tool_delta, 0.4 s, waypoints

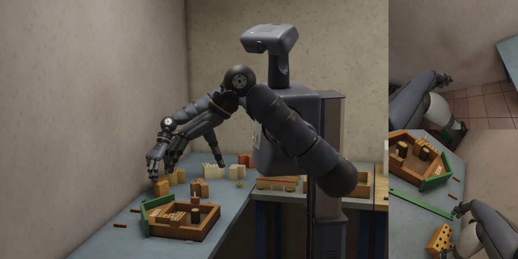R -170 701 2046, 0 100 0, -50 0 -86, 77, tips 15 1 124, 24 93 125, 6 93 125, -10 40 66, -22 39 60. L -10 370 1145, 0 100 0, 100 0 6, 96, tips 15 12 123, 21 -106 124, 4 -106 125, -13 -107 122, -28 -104 102. Base. Camera 797, -1 24 97, 100 4 0

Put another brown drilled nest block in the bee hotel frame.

R493489511500500510499t500500500i500500500m500500500r500500500l500500500 L500500500 B500500500
